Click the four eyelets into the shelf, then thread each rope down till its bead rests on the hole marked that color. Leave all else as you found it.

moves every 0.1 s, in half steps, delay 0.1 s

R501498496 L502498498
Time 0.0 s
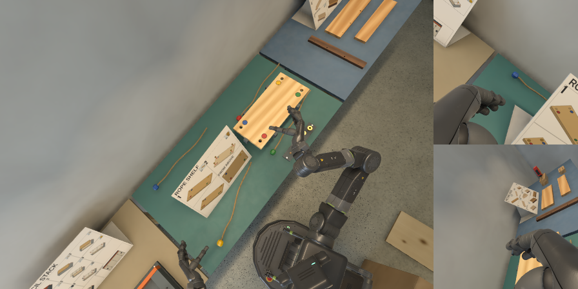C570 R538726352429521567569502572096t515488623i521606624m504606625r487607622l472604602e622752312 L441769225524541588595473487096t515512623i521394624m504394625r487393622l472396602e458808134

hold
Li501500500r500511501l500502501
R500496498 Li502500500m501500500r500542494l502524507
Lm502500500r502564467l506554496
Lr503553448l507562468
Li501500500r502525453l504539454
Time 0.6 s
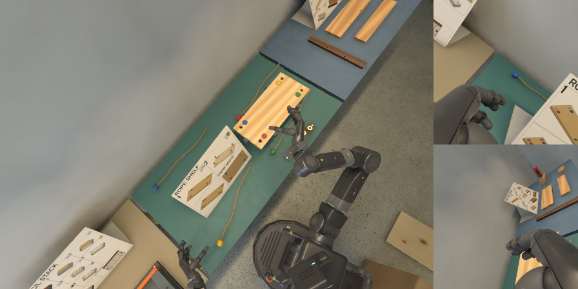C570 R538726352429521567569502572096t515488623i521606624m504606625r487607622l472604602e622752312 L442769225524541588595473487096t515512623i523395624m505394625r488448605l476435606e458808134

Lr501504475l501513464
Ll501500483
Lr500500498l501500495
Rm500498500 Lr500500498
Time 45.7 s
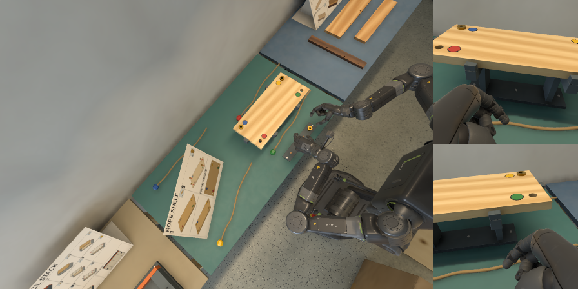C570 R593796378443577470454501589024t515520624i515574626m506543574r490540566l478539559e701759408 L575795356518577562596500471024t515481624i515426626m506456574r490460566l478461559e557777250

R501558494500498500500 L508562500e516526488
R500528498 L500530500e507512492
L500510498
hold
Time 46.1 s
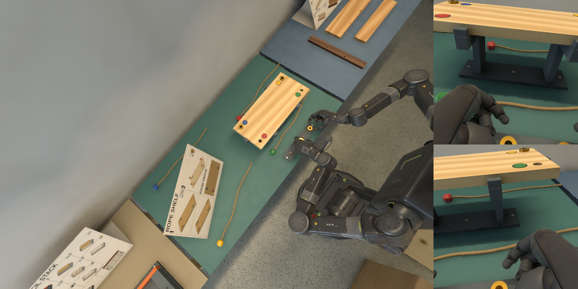C570 R594809376443577470453500588024t515520624i515574626m506543574r490540566l478539559e702766406 L578809356519577561596500471024t515481624i515426626m506456574r490460566l478461559e560783248

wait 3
R500498500
hold
R500498500
hold
hold
R495514495500502500500t500502500i500497500 L500516500500502500500t501498500i500504499
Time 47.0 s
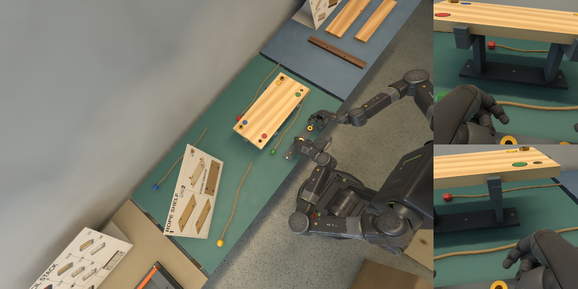C570 R594809376443577470453500588024t515520624i515574626m506543574r490540566l478539559e702766406 L578809356519577561596500471024t515481624i515426626m506456574r490460566l478461559e560783248

R490530492500504500500t500505500i500495500 L498534502502504500500t501496500i500506499
R490538492500504500500i500495500 L498540500500506500500i500505500
R497530497502504502500t500504500i500494500e490516494 L498532498t500496500i500504500
R502516498t500504500i500494500e495506497 L500516498t500496500i500503500
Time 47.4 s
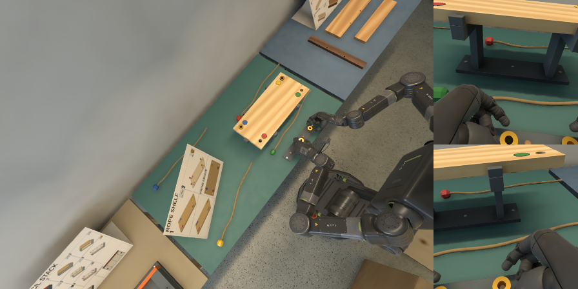C570 R592814376443577471455500589018t515523624i515570626m506543574r490540566l478539559e700769405 L577815357521577561595500468019t515478624i515430625m506456574r490460566l478461559e562785246

R502504498500502500500t500504500i500494500 L502506498i500505500
Rt500504500i500494500 Lt500496500
Rt500505500i500494500 Lt500496500i500504500
Rt500503499i500496499 Li500505500
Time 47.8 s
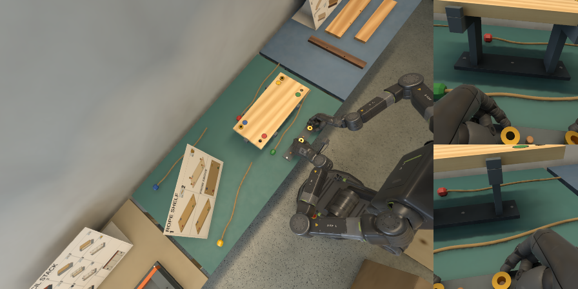C570 R592817376442577472456500590012t515527625i515564626m506543574r490540566l478539559e699770404 L577817357521577561595500468013t515474624i516435625m506456574r490460566l478461559e562785246

Rt501511497i502489496m500500498r500500499l500500499 Lt500501500i500503500
Rt502518494i503483493m500500497r500500497l501500497 Lt500494498i500507498r500500499
R502496498t502521494i503481493 L502496500t501486496i502513495m500500497r500500497l501500498
R502486498i503481493m500500497r500500497 L502486500t502479494i503518493
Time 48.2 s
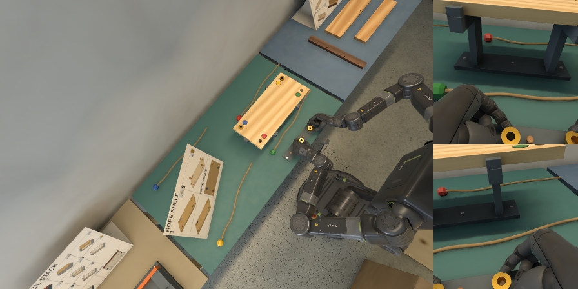C570 R592817376442577472456500590009t515528624i516562625m506543572r490540564l479539557e699770404 L577817357521577561595500468011t515473624i515437625m506456574r490460566l478461559e562785246

R500470500t502520494m500500497r500500497l501500498 L502470498m500500497r500500497l501499497
R500442500m500500497l500500498 L497436497m500500497r500500497e481472506
R502416502500502500500m500500497r500500497l500500498 L494406493502498500500m500500497l501500498e473460510
R507402503500504500500m500500497r500500497l500500498 L489388486502494502500m500500497r500500497l500500498e472454510
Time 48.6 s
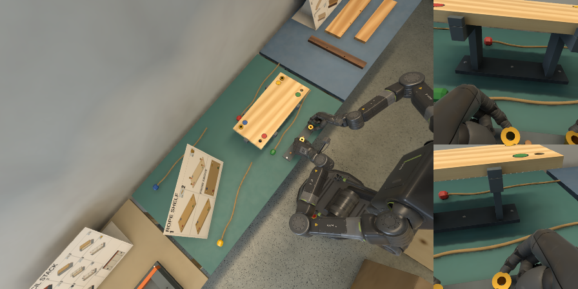C570 R592811376442577472456500590009t515529624i515562625m507543569r490540561l479540555e699768405 L577811357521577561595500468009t515471624i516438625m506456570r490460562l479460556e560783247

R510400506500506500500 L487390476500490500500e473454510
R510400508500508500500m500500497r500501498l500501498 L482392473498488500500m500500497r500499497l500500498e475452509
R510402508500508500500 L480394474500488500500e478452511
R507404513500510500500 L468398474500488500500m500500497r500499497l500499498e478450505
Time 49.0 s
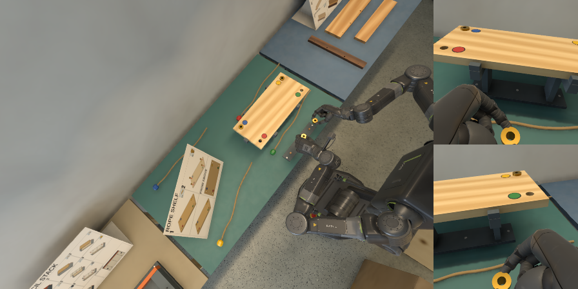C570 R594789378441577475461500592009t515529624i515562625m507544565r491540558l479540553e698756409 L574786352516576562597500475009t515471624i516438625m506456567r490460559l479460554e554771249

R505410522500510500500m500501498r499501499l500501499 L451408474500486500500e478450494
R494420540500510500500 L427430477500486500500m500499497r500499498l500499498
R484436561500512500500 L408456479500486500500
R473460575500512500500m500501499r500502499l500501499 L396480483500488500500
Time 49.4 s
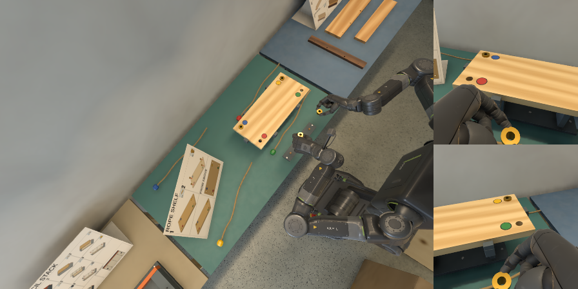C570 R593772384439577479467500594009t515529624i515562625m507545563r490541557l478541552e698748410 L562770348510576564599500484010t515471624i516438625m506455563r490459556l478459552e550763245

R467480585500510500500e496486501 L391494487500490500500r499498499l500499500
R466496587502510500500e494492501 L391502489500490500500
R466502587502510502500e490496500 L392502491500490500500
R465510583500508502500 L394508492500490502500
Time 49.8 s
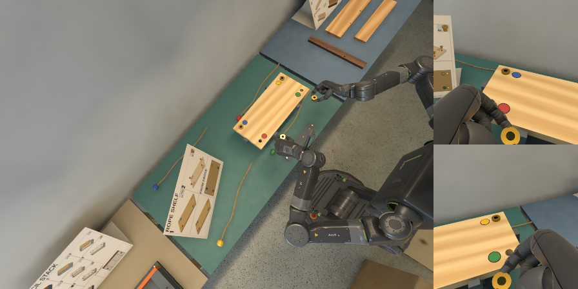C570 R587769399438577483473500596010t515529624i515562625m507545562r490543556l478542551e697746410 L542769346507577564600500490010t515471624i516438625m506455563r490457556l478458551e550761240

R463516577500508502500 L401512497502490502500
R469526556 L427524503e502502500
R478528531 L457528509500496500500
R490518512 L483522506
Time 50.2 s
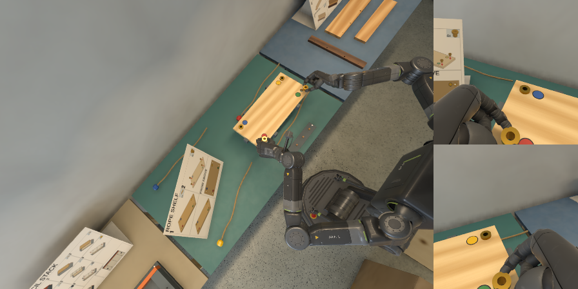C570 R580772415437577486478500598010t515529624i515562625m507545562r490543556l478542551e693748410 L522772345503576565600500496010t515471624i516438625m506455563r490457556l478458551e550761238

hold
hold
L504496499
R502498498
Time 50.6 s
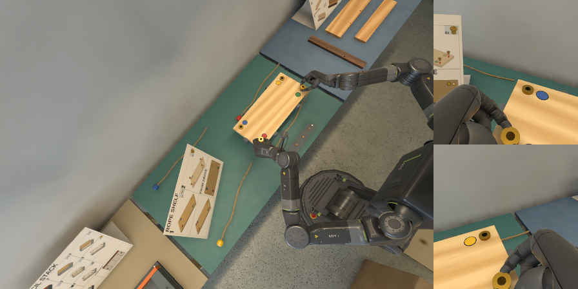C570 R578775417437576486478500598010t515529624i515562625m507545562r490543556l478542551e692749410 L520775346502576564600500497010t515471624i516438625m506455563r490457556l478458551e550762238

hold
hold
R502498498
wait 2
R502502500 L500502498
R500508500 L498506500
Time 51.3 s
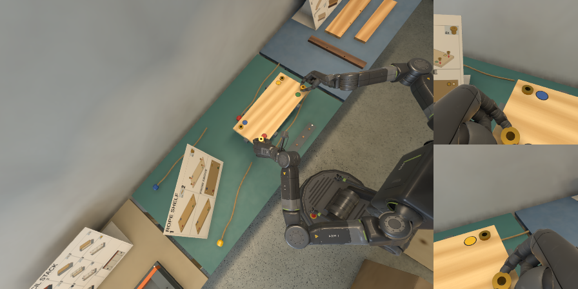C570 R578775416437576486479500598010t515529624i515562625m507545562r490543556l478542551e692749410 L520775346502576564600500497010t515471624i516438625m506455563r490457556l478458551e550762238

R500512500 L498510500
R502514498 L502512500
R502516498 L502512498
R502514498 L502510498
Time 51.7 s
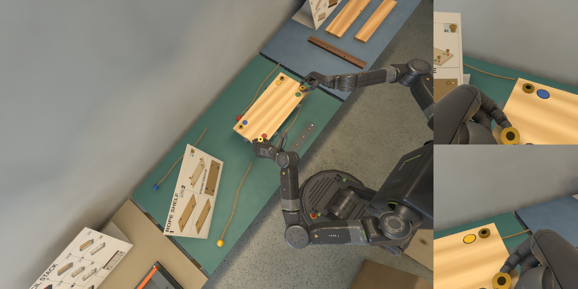C570 R578777417437576486479500598010t515529624i515562625m507545562r490543556l478542551e692750409 L519778347502577564600500497010t515471624i516438625m506455563r490457556l478458551e551763238

L502506498
R502500500
hold
hold
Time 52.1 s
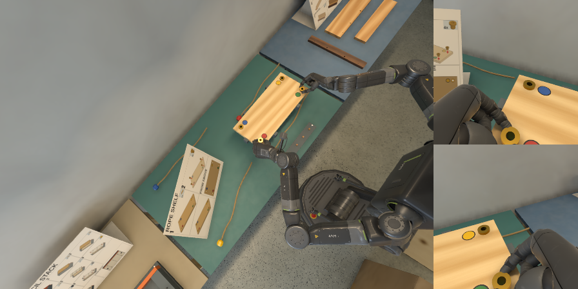C570 R578779417437576486479500598010t515529624i515562625m507545562r490543556l478542551e692751409 L519779346502576564600500497010t515471624i516438625m506455563r490457556l478458551e551763238

Rt501510497i502490497 L502498500t501490497i501509497
R502500498t499500500i500499500 Lt499500500i500501500
Rt500499500i500501500 Lt500501500i500499500
Rt500498500i500501500 Lt500502500i500499500
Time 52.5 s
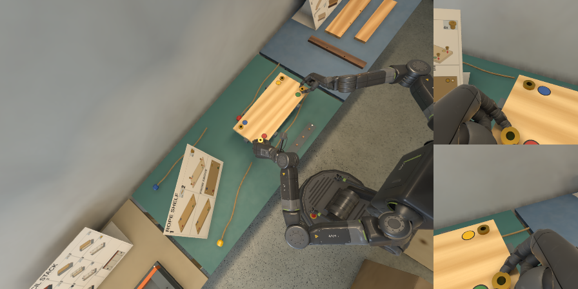C570 R578779417437576486479500598011t516528624i516563625m507545562r490543556l478542551e692751409 L519779346502576564600500497011t515472624i516437625m506455563r490457556l478458551e551763238

Rt500498500i500502500 Lt500502500i500498500
Rt499497500i500502500 Lt500503500i500498500
Rt499495500i500504500 Lt500503500i500498500
hold
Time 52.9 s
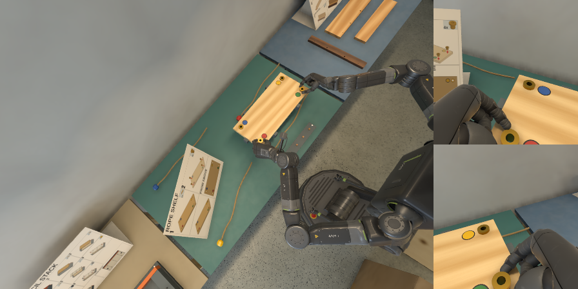C570 R578779416437576486479500598014t516526624i516565625m507545562r490543556l478542551e692751409 L520779346502576564600500497015t515475624i516434625m506455563r490457556l478458551e551763238

Rt498495500i499504500 Lt500501500
hold
R502492500t498497500 L502492500
R502482500 L502480500
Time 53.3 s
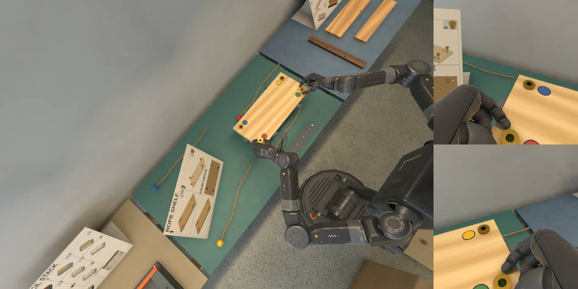C570 R578779416437576486479500598020t515522624i515568625m507545562r490543556l478542551e692751409 L520779346502577564600500497017t515476624i516433625m506455563r490457556l478458551e551763238

R504478489496500499500 L514476497501500496500i500499500m500501503r500501502l500501501
R510486469487500497500t500502500m500499505r500498504l500498503 L534488495499500486500i500498500m500501506r501504503l501502505
R511502465485500495500t500503500m500498507r500499504l500499503 L538504494499500484500r500501505l500501503
R508516478489500498500t501503500m500499508r500498507l501498506 L524516497500500490500m500499505r500501503l501502505
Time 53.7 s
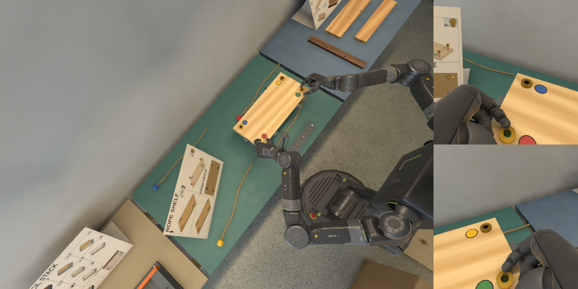C570 R580777412438577481479507597019t515522624i515569625m507544566r490541559l478541553e692750409 L524777346507576564600493497017t515476624i516432625m506456567r490460559l478460555e551763239

R503528493m500498504l500499502 L508528498m500499504r500500506l501501504
R502538500m500499503r500499505l500500502e504510499 L502534500r500501505
R502542498m499500502r500500502l500500502 L502538502i499499500m500500502r500500504
R499540496m499501503r500500502 L500536502m500501503r500500502l500500501
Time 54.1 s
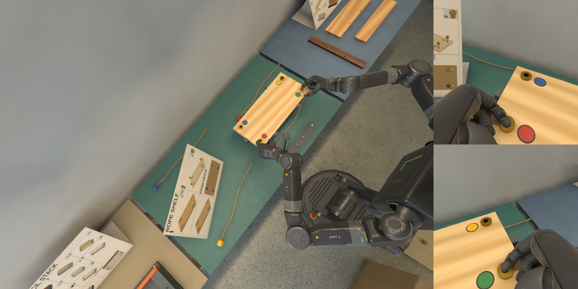C570 R580779412436575482479506598017t515524624i517569625m507543572r490540564l478540556e693751409 L525780345507575566600493497017t515476624i517432625m506455571r490460565l479461558e551765238

Li498498501e500502498
Li497498501
Rl501500501
R496534499t500502500m500500501r500500501l501499502 L501526504t500504500i496492501
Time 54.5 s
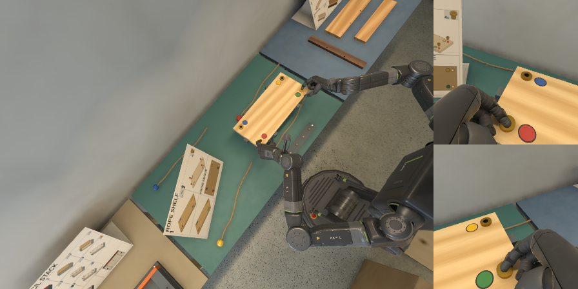C570 R580779412436575482479505598017t515524624i517569625m506544574r490540565l478540558e693752409 L525780345506575566600494497017t515476624i517433625m506456574r490460565l478461559e551764237

R496518499i498500500 L501504504t500508500i495486501
R497496495t501508499i499494499m500500499r500500499l500500499 L500480498i495485500
R500472482495502495500t501515496i500487496m500500497r500500497l500500497 L494476464497502497500i495485500
R507452464t501519495i501482495 L488480425500504502500i497487499
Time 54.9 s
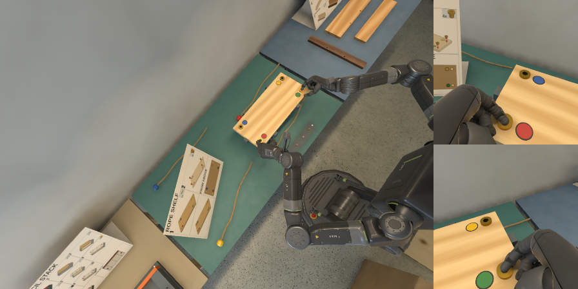C570 R580779411438576481479507597011t516528624i516566625m506543574r490540566l479539559e693751409 L526778346509576564600492497028t515483624i514425625m506456574r490460565l478461559e551763238

R515452437502504500500m500500497r500500497l501500497 L489504392501506504500
R521472418504506501500t499489503i498510503m500500502r500500502l500500502e485488499 L494520385501508504500i502504500
R522488411505508503500t499485504r500500502 L494534385501508504500i502507500
R521494416502508502500m500500502l500500504 L491538390501508504500
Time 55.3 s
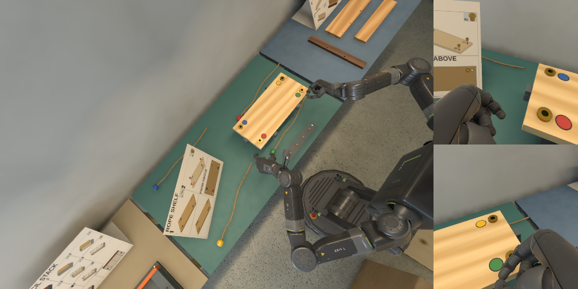C570 R583771399437576484482506598000t516536622i517558623m506543572r490540564l479539557e691748410 L524780325509576564600494492032t515484624i513417625m506456574r490460565l478461559e554760219

R519494418502506502500i499505501m500500502r500500501l500500502 L491538391500508502500i501504500
R519492418502506502500m500500501 L491536391498508502500
R521492416504506501500e451498490 L493536391499506504500
R523494415504506501500e444496486 L493536393501506504500
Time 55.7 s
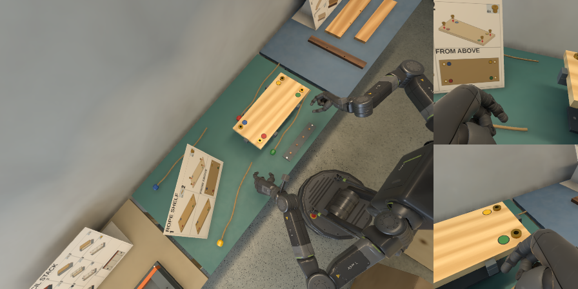C570 R587770380435575490488503599014t515527624i515567625m506543574r490540566l479539560e681749408 L521789300511576564599497487030t515484624i515423625m506456574r490460565l478461559e566747192

R523492415504506501500e437498481 L493540393501508504500
R520492420502506502500e434504477 L492548397501508504500
R515494437502506502500e440502476 L495568419
R511498457e455500479 L496584442500504502500
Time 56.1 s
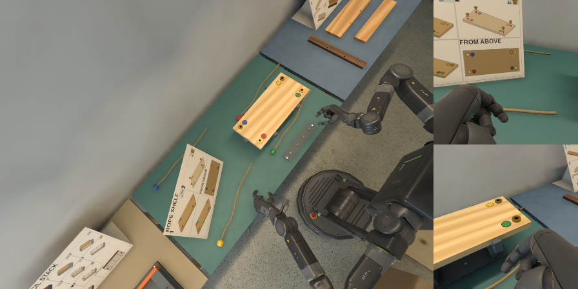C570 R591769365434575494491501600014t515526624i515567625m506543574r490540566l479539560e672749405 L520797281512576564598500482030t515484624i515423625m506456574r490460565l478461559e574735183

R506498480 L500578471
R503500493 L502560491
L502530502
L502510502498500500500
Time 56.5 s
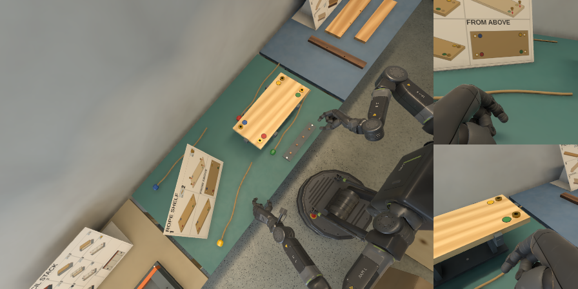C570 R591769361434575495493500600014t515526624i515567625m506543574r490540566l479539560e666749402 L519811276512576564598500481030t515484624i515423625m506456574r490460565l478461559e574736183

hold
R502498502
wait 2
L500498502
R503500503
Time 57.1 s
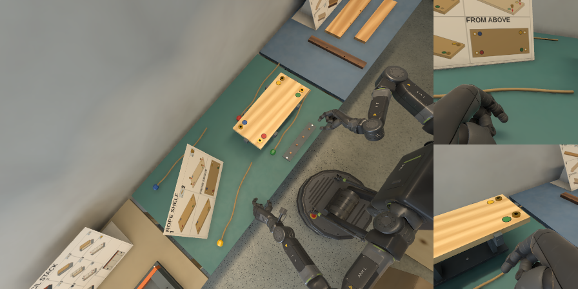C570 R592769361434575495493500600014t515526624i515567625m506543574r490540566l479539560e666749402 L519812276512577563598500481030t515484624i515423625m506456574r490460565l478461559e574737183

R503500505 L500498502
L500498502
hold
hold
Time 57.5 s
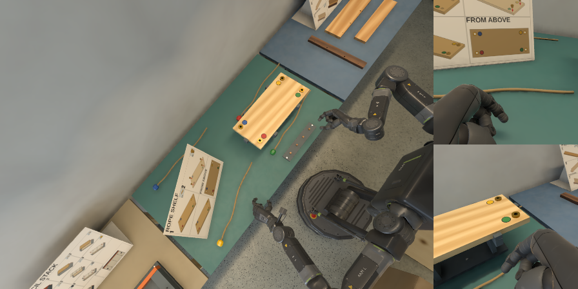C570 R592769362434575495493500600014t515526624i515567625m506543574r490540566l479539560e667749403 L519812276512577563598500481030t515484624i515423625m506456574r490460565l478461559e574737183

hold
B500505500
B501513500
B502523500
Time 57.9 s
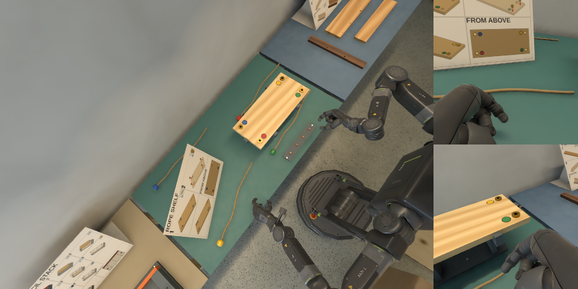C570 R591769361434575495493500600014t515526624i515567625m506543574r490540566l479539560e666749402 L519812275512577563598500481030t515484624i515423625m506456574r490460565l478461559e573737183

R495498495 B503532501
B503541501
B504547501
B504553501
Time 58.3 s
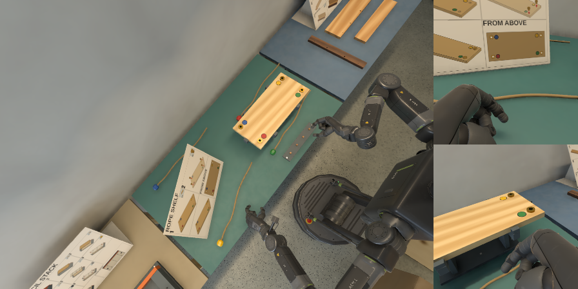C570 R579769349434575495492500600014t515526624i515567625m506543574r490540566l479539560e653749390 L506812263512577563598500481030t515484624i515423625m506456574r490460565l478461559e561737171

B504557501
B504560501
B505561501
B505560501
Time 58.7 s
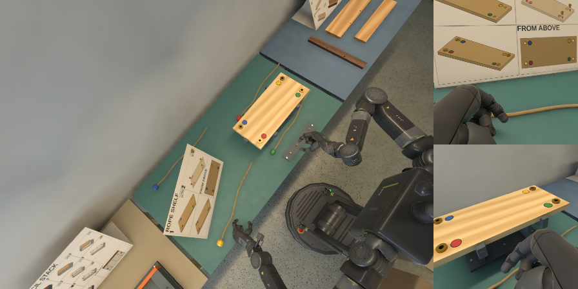C570 R563769333434575495492500600014t515526624i515567625m506543574r490540566l479539560e640749377 L491812247512577563598500481030t515484624i515423625m506456574r490460565l478461559e548737157

B505558501
B504554501
B504548501
B503542501
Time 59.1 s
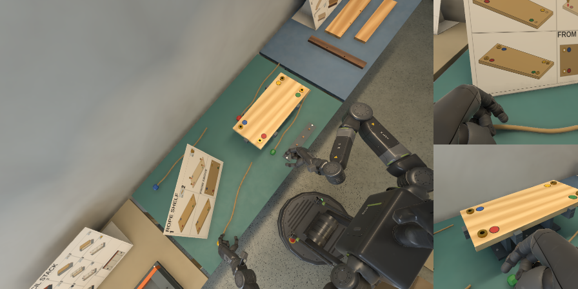C570 R544769315434575495492500600014t515526624i515567625m506543574r490540566l479539560e620749356 L473812228512576563598500482030t515484624i515423625m506456574r490460565l478461559e528737136

B503534501
B502525500
B501516500
hold
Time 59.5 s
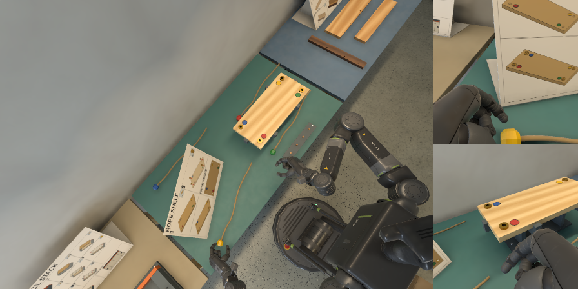C570 R537769307434575495492500600014t515526624i515567625m506543574r490540566l479539560e613749350 L465812220512576563598500482030t515484624i515423625m506456574r490460565l478461559e521737129

hold
hold
hold
hold
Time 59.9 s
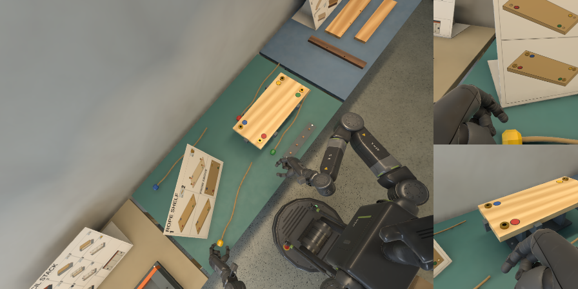C570 R537769307434575494492500600014t515526624i515567625m506543574r490540566l479539560e612749348 L465812220512577563598500482030t515484624i515423625m506456574r490460565l478461559e520737128

hold
hold
hold
hold
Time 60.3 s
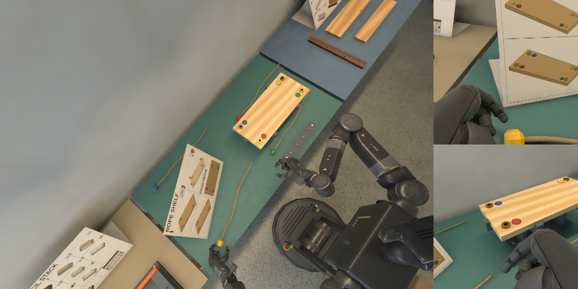C570 R536769306434575494492500600014t515526624i515567625m506543574r490540566l479539560e611749348 L465812220512576563598500482030t515484624i515423625m506456574r490460565l478461559e520737128

hold
L500500502
L497514507t500496500i500504500
R500496502 L494530511
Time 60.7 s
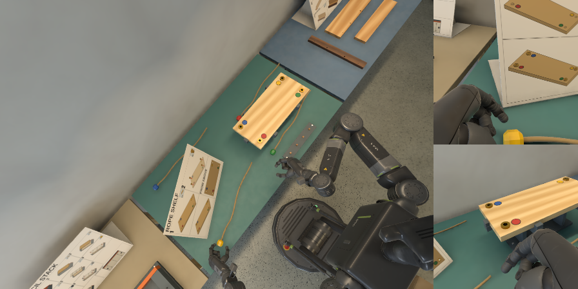C570 R537769306434575494492500600014t515526624i515567625m506543574r490540566l479539560e611749348 L465813220512577563598500482029t515484624i515424625m506456574r490460565l478461559e520738129

R500498502 L493538516t500496500i500504500
L496536517t500496500i500504500
L501522512i500504500
Lt500496500i500504500
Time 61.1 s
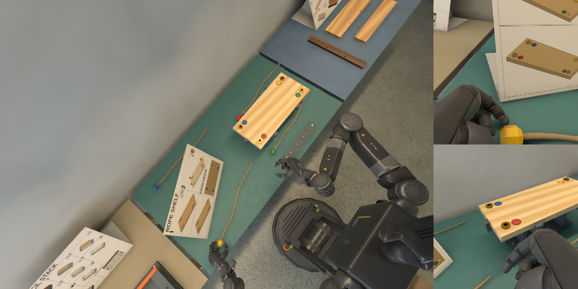C570 R536768306434575494492500600014t515526624i515567625m506543574r490540566l479539560e611749348 L464820223512576563598500481022t515479624i515428625m506456574r490460565l478461559e518743131

Lt500496500i500504500
Li500504500
Lt500496500i500504500
R502500502 L500494500i500504500
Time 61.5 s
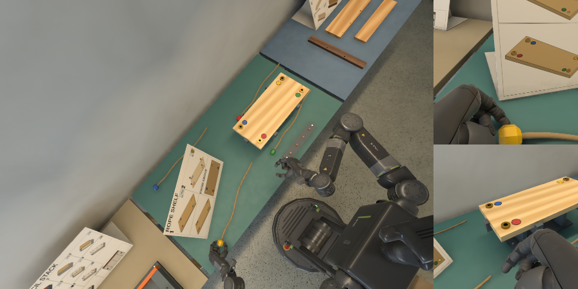C570 R537768306434575494492500600014t515526624i515567625m506543574r490540566l479539560e611749348 L464820223512577563598500482017t516476624i515432625m506456574r490460565l478461559e517744131

L500472502t499498500i500502500
L503442505t500493498i501507498m500500498r500500499l501500499
L511414514500498500500t501487497i502512497m500500497r500500497l501500497
L520400526500496500500t501486496i502513496m500500497
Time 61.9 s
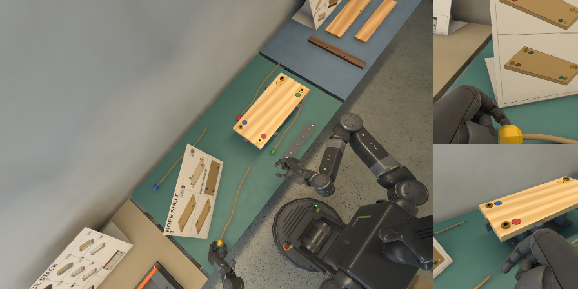C570 R536769306434575494492500600014t515526624i515567625m506543574r490540566l479539560e611749348 L464813224512577563598500482015t515475624i515433625m506456573r490460565l479461559e518741130

L532400542500494500500t501486496i502514496m500500497r500500497
L541404557500494500500m500500497r500500497l501500498
L546410564500492500500t501486497m500500497l500500498
L547414568500490500500m500500497r500500497l500500498
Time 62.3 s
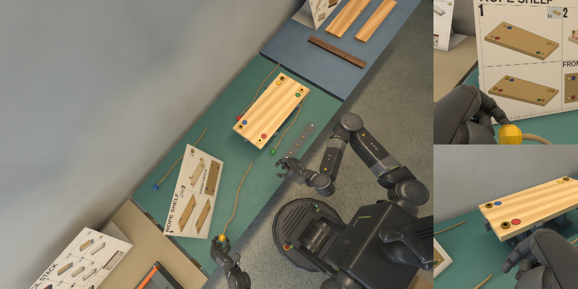C570 R537769306434575494492500600014t515526624i515567625m506543574r490540566l479539560e611749348 L471791234508577564599500487014t515474624i516434625m506456568r490460561l479461555e519737129

L547416566500490500500m500500497r500499497l500500498
L545416566500492500500
L545414566500492500500m500500497r500499498l500499498
L545414566500492500500
